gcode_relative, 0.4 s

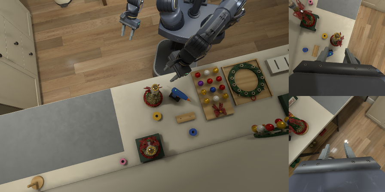R 301 -414 1068, 50 -18 -84, -34 -94 0, 47. L 567 -130 1225, 21 -30 -93, -81 -59 0, 55. Base. Camera 885 -197 2039, -23 -4 -97, -17 99 0

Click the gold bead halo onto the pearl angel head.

M2
